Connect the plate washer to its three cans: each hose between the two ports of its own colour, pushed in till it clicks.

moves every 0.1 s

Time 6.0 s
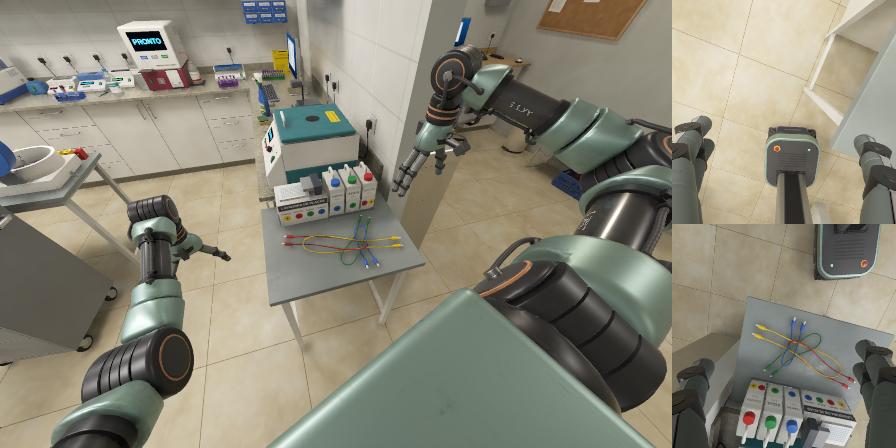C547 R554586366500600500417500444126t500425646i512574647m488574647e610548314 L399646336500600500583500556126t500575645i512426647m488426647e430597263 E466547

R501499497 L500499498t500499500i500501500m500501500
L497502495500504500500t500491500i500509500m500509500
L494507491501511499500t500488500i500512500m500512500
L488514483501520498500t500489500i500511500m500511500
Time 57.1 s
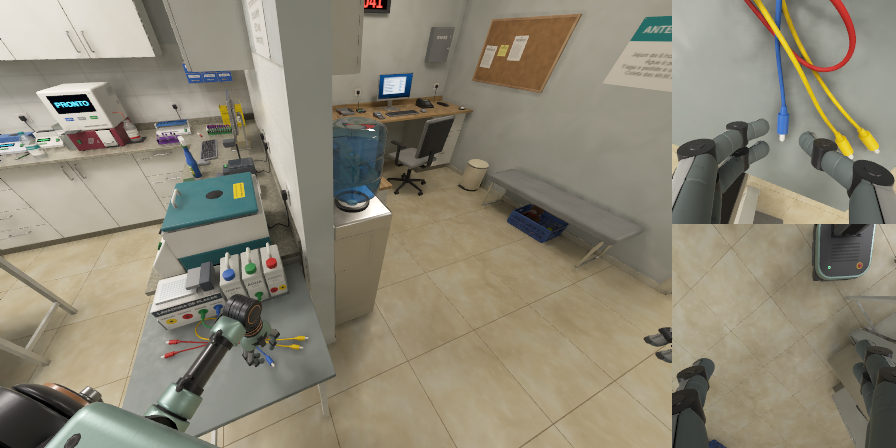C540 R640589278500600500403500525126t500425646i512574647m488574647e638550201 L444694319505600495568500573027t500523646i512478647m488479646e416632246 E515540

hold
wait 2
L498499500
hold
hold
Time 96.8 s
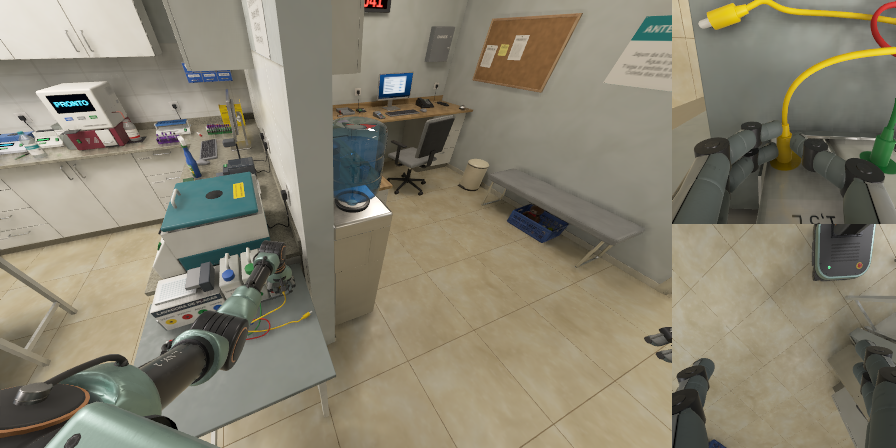C540 R640589278500600500403500526126t500425646i512574647m488574647e638550200 L447695376498600504406500465006t500513643i512491645m488489645e440619296 E515540

L499499499500500500500t500475486i500519491m500519491
Lt500492497i500503498m500504498
Lt500506501i500491501m500493501
Lt500508502i500489501m500492501
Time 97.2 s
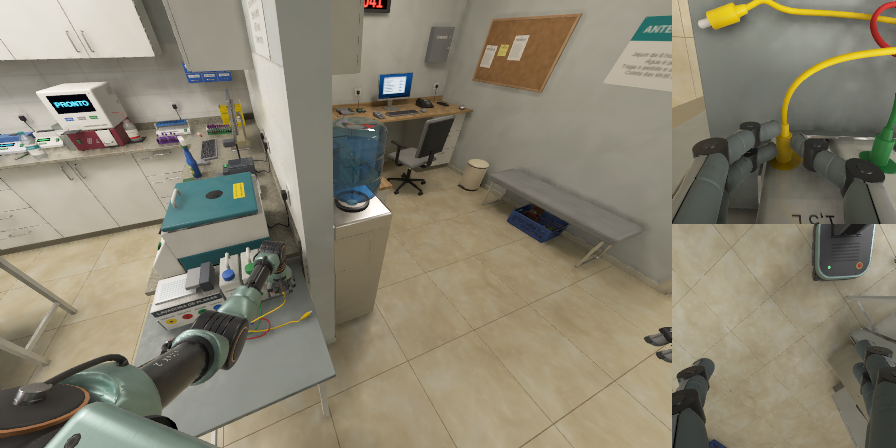C540 R640589278500600500403500525126t500425646i512574647m488574647e638550201 L447695376498600504406500465009t500514644i512489645m488487645e440619297 E515540

Lt500509502i500489501m500492501
L500498499t500507502i500492501m500493501
L502490493t500503501i500496501m500497501
L503482486t500501500i500499500
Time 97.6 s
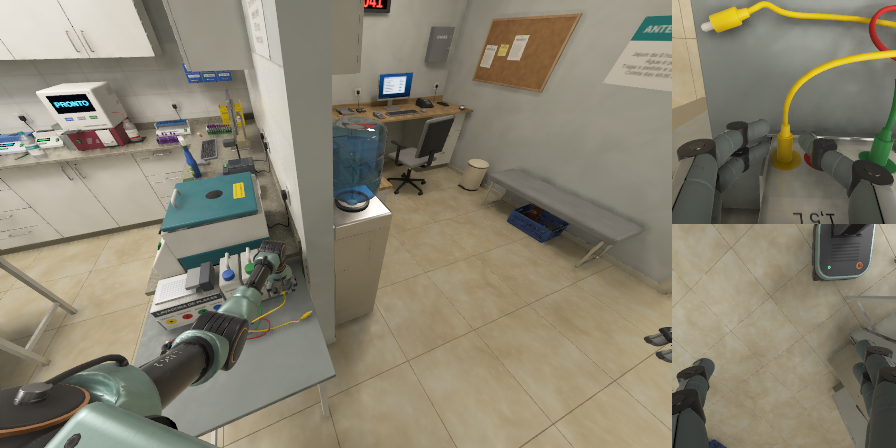C540 R640589278500600500403500525126t500425646i512574647m488574647e638550200 L448694375498600503406500465027t500523646i512478646m488478647e440620295 E515540

L496480484500497500500
L486483485500492500500
L471490481500485499500
L459497474500479499500
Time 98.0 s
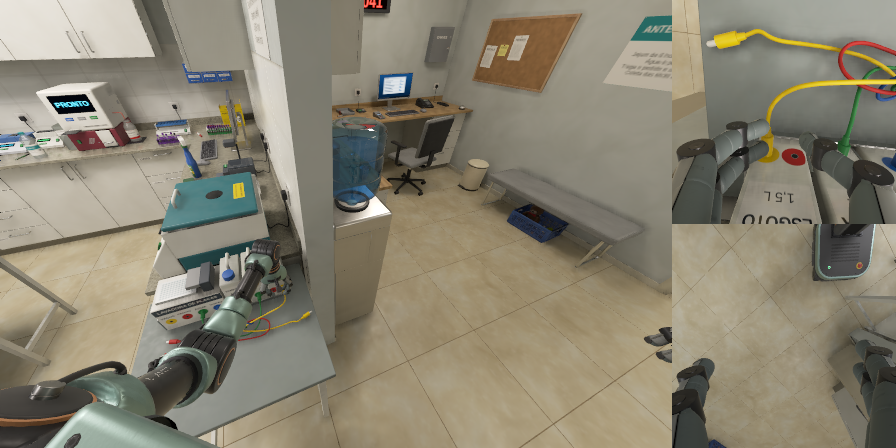C540 R640589278500600500403500525126t500425646i512574647m488574647e637550201 L442687368498600504411500454027t500523646i512478646m488478647e432624287 E515540

L451500470500475500500
L447500468500473500500
L448500469500474500500
L447500469500473500500
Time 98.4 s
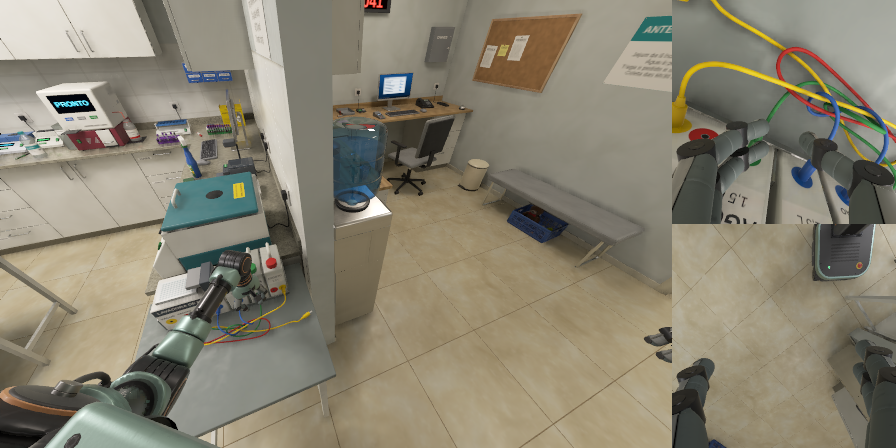C540 R640589278500600500403500525126t500425646i512574647m488574647e638550201 L422687355497600503434500425027t500523646i512478646m488478647e413625275 E515540

L447500470500473500500
L447500472500473500500
L447500474500473500500
L445499474499473500500
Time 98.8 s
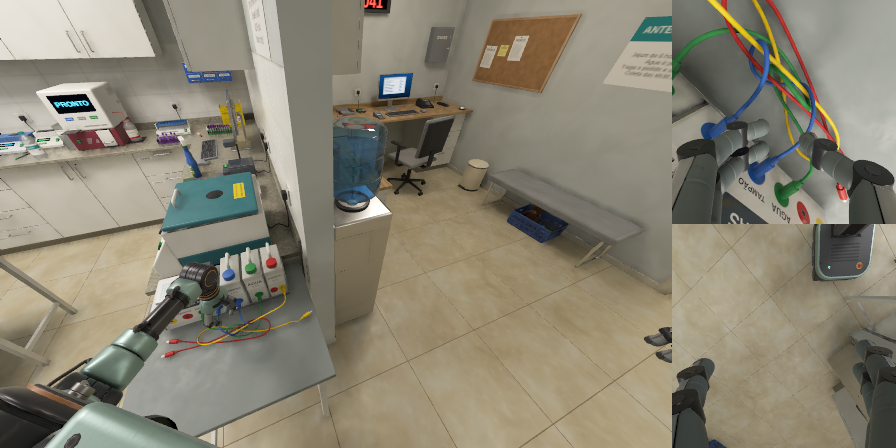C540 R640589278500600500403500525126t500425646i512574647m488574647e638550201 L399688344496600502469500405027t500523646i512478646m488478647e392615265 E515540

L445499472500473500500
L447500472500473500500
L447500470500473500500
L449499471500474500500
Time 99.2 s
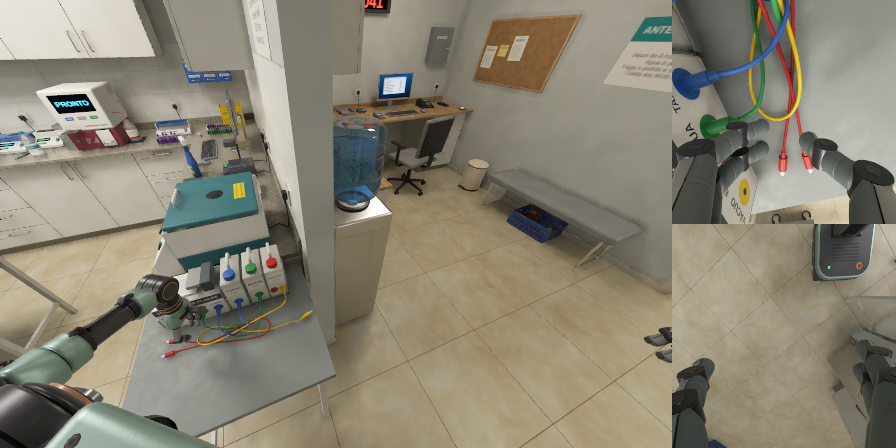C540 R640589278500600500403500525126t500425646i512574647m488574647e638550201 L376688332495600500508500400027t500523646i512478646m488478647e376598259 E515540

L456500474500477500500
L464503479500481500500
L479506487500489500500
L491507494500495500500
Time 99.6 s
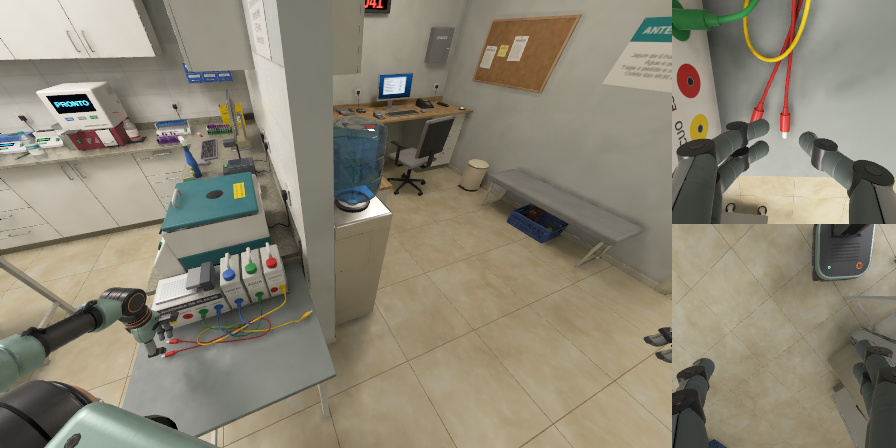C540 R640589278500600500403500525126t500425646i512574647m488574647e638550201 L362689323496600499534500406027t500523646i512478646m488478647e371588258 E515540

L498505498
hold
hold
hold
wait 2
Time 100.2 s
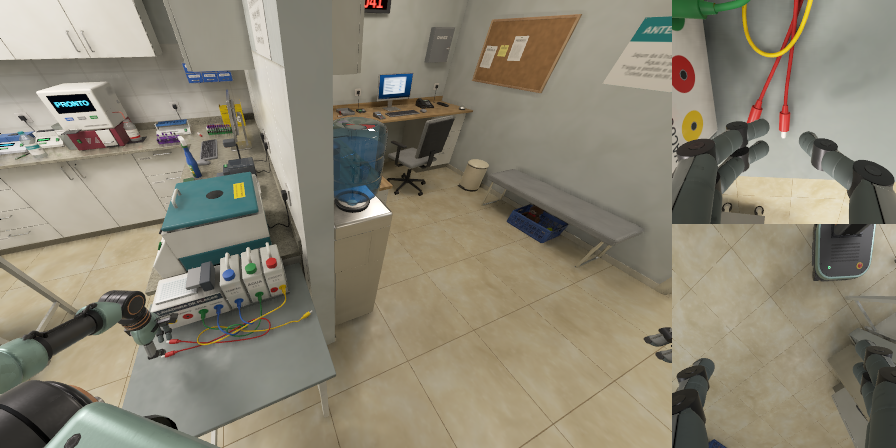C540 R640589278500600500403500525126t500425646i512574647m488574647e638550201 L361691323496600499536500407027t500523646i512478646m488478647e372589257 E515540

L501499498
hold
hold
hold
L500509499t500497499i500501500m500503499
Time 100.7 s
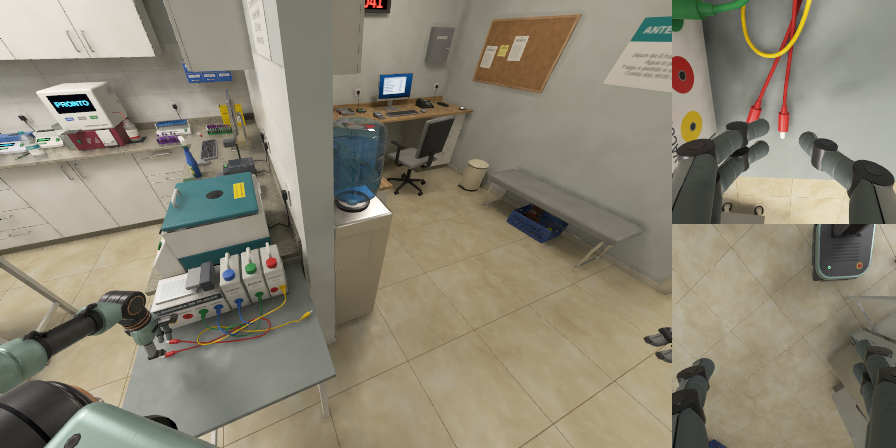C540 R640589278500600500403500525126t500425646i512574647m488574647e638550201 L361691323496600499536500407027t500523646i512478646m488478647e372589257 E515540

L500520500499500501500t500492498i500505499m500507498
L501526500t500497499i500502500m500503499
L501525500t500492497i500506498m500507498
L500520499t500503501i500499501m500498501
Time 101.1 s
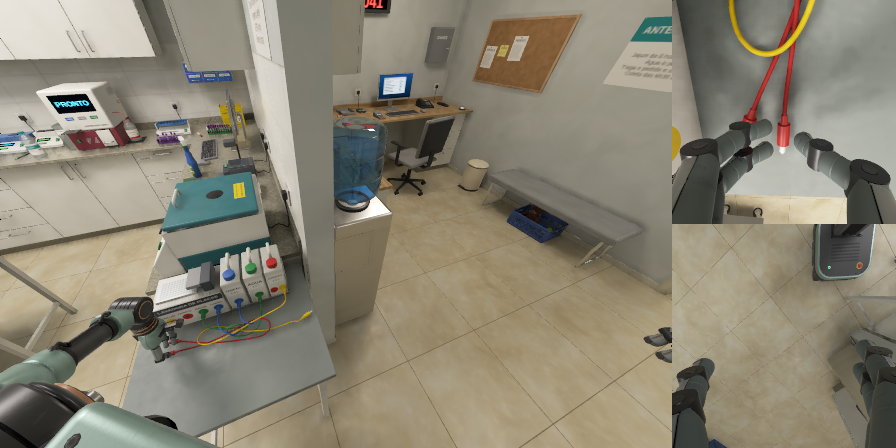C540 R640589278500600500403500525126t500425646i512574647m488574647e638550201 L361700323495600497536499407018t500517644i512482646m488483646e379602257 E515540

L500515499
L500510498
L500508498
L500504499
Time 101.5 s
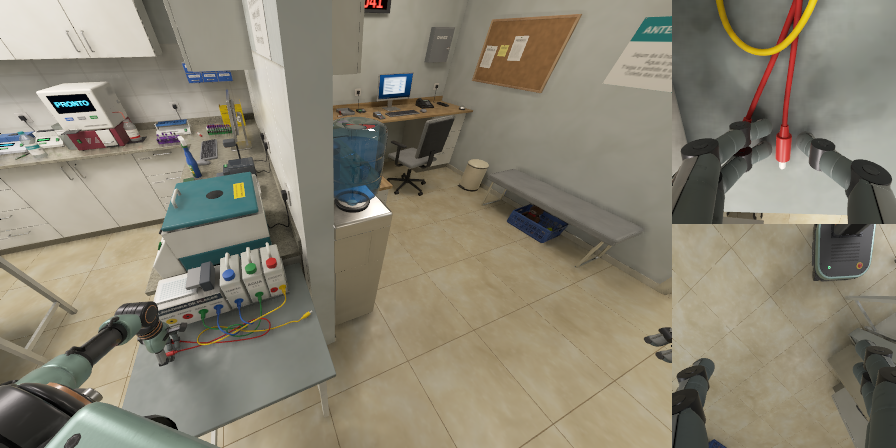C540 R640589278500600500403500525126t500425646i512574647m488574647e638550201 L361705323495600498536500407022t500520645i512482646m488481647e382606258 E515540

Lm500499500
hold
hold
L501505498i500498501
L500507498t500497500i500502501m500504500
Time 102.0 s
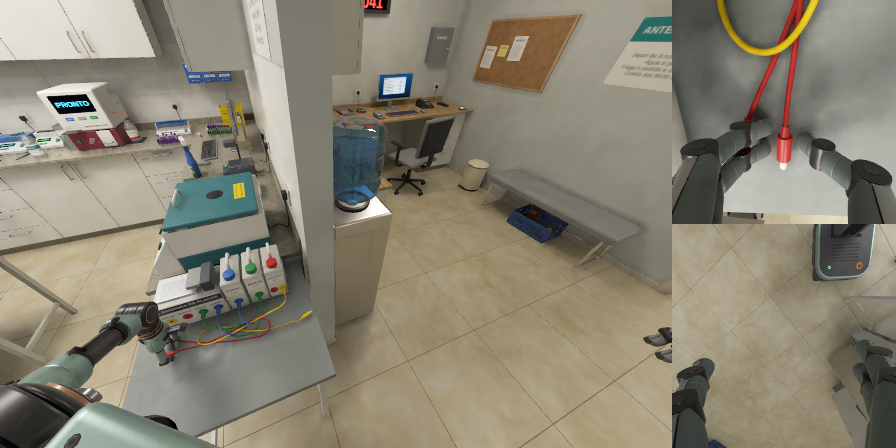C540 R640590278500600500403500525126t500425646i512574647m488574647e638550201 L361706323494600498536500407022t500521645i512482646m488481647e382606259 E515540

Lt500496500i500503501m500505500
Lm500505500
Lt500496501i500503501m500505500
Lt500496501i500503501m500505500
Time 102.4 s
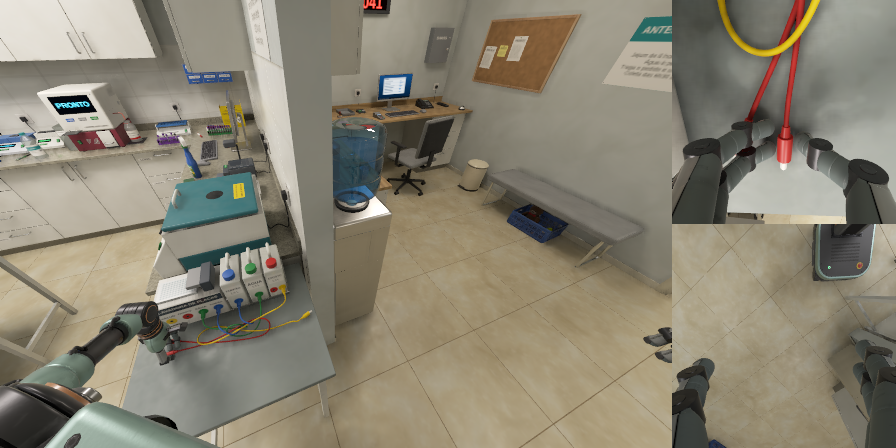C540 R640590278500600500403500525126t500425646i512574647m488574647e637550202 L361706324495600498536500407016t500518645i512483646m488485647e382607259 E515540

Lt500496500i500504501m500505500
Lt500495500m500505500
L500508498t500499499i500505500m500500499
Li500505500m500500499
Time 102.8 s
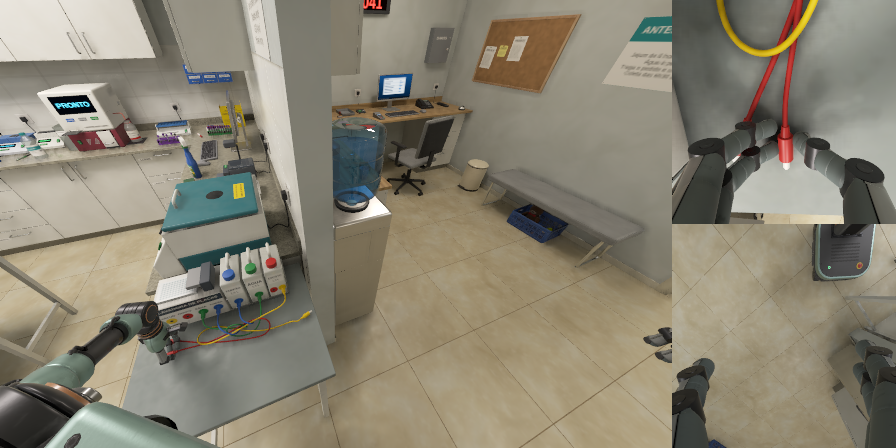C540 R640590278500600500403500525126t500425646i512574647m488574647e637550202 L361705324495600498535500406012t500516646i512486646m488488647e382607260 E515540

hold
Lt500500501i500504501
Lt500501500
Li500503501
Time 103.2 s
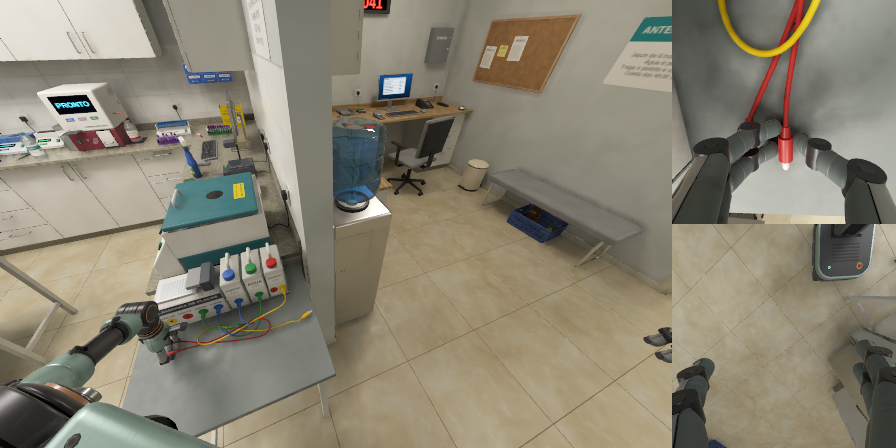C540 R640590278500600500403500525126t500425646i512574647m488574647e637550202 L361706324495600498535500406011t500517645i512490646m488488647e382607259 E515540

Li500504500
hold
Lt500501500
Li500499501
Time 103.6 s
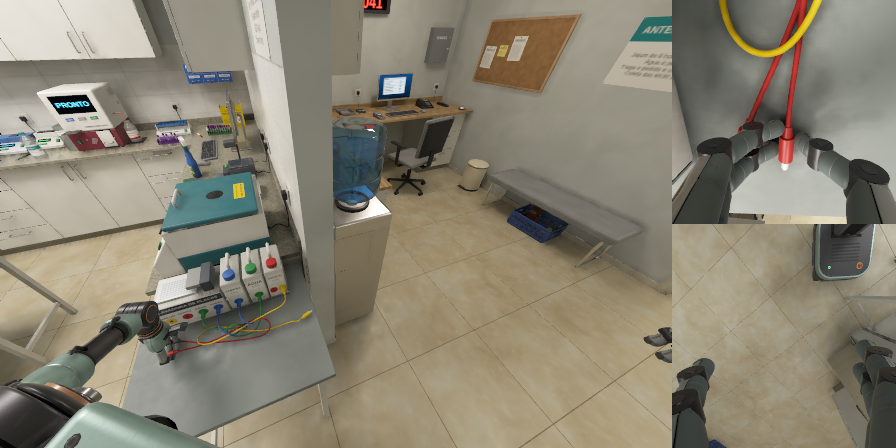C540 R640590278500600500403500525126t500425646i512574647m488574647e637550201 L361706324495600498535500406011t500518645i512492646m488488646e382607259 E515540

Lt500486494i500509496m500511495
Lt500472486i500520490m500522489
Lt500463477i500527484m500529484
L499504498t500465478
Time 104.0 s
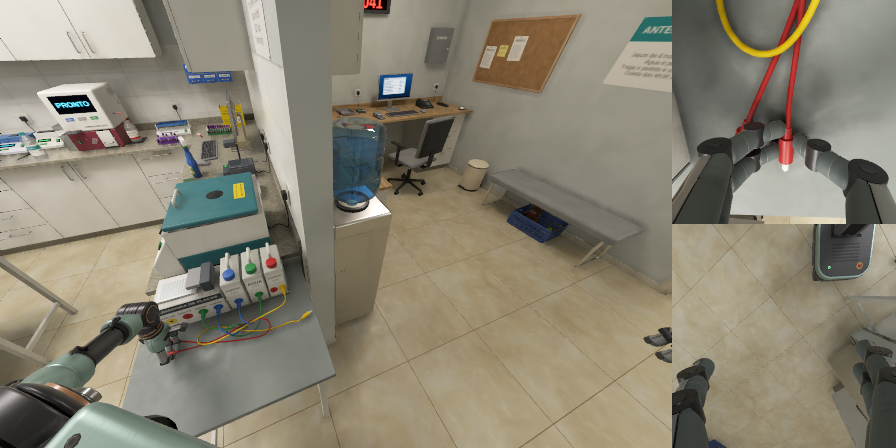C540 R640590278500600500403500525126t500425646i512574647m488574647e638550201 L361706324495600498535500406006t500515643i512494644m488490645e382607259 E515540

L499494498
L499481498500501500500
L500464501500508500500t500467479m500528484
L503455502500517500500
